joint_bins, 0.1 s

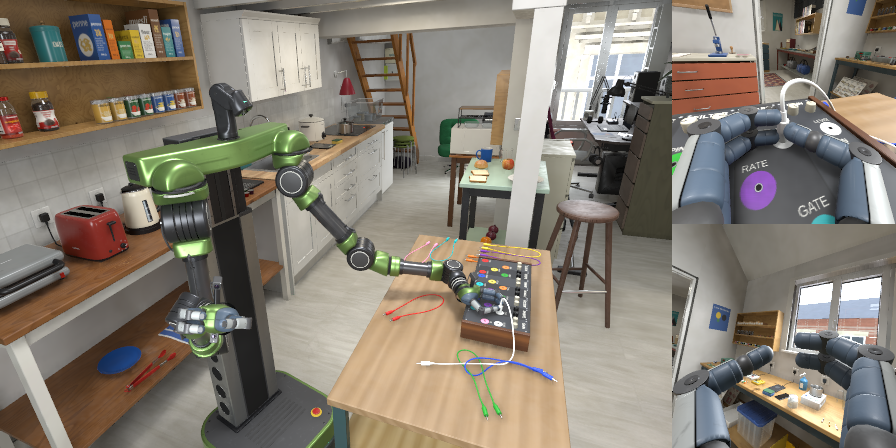R joints 38 2 142 55 -51 29, 502 -470 450, 69 -52 51, -68 -70 22, 21, tips 0 -19 129, 12 18 131, -12 18 131. L joints 29 31 53 85 -76 -4, 778 394 82, 99 -12 -9, -12 -99 -6, 2, tips 0 8 126, 12 -11 131, -12 -11 130. Torso joints 529. Base. Camera 1047 -788 877, -57 72 -39, 79 61 -5

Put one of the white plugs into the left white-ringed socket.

128 128 128 128 128 128 42 128 128 128 128 128 128 128 128 128 128 128 129 128 128 129 40 128 131 129 128 125 129 128 126 129 128 128 128 128
